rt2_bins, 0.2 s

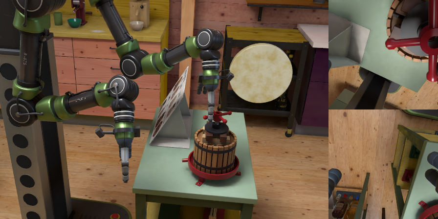R 337 -300 187, 0 0 -100, -27 96 0, 106, tips 0 -62 145, 12 61 146, -12 61 147. L 556 20 270, -7 25 -97, 29 -92 -26, 126, tips 0 77 145, 12 -74 147, -12 -74 147. Base. Camera 606 -1233 856, -14 89 -44, 99 17 2

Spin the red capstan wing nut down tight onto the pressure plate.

0 128 128 128 128 128 128 38 128 128 128 128 128 128 128 128 128 126 151 127 128 128 128 0 128 128 128 128 128 128 128 128 128 128 128 128
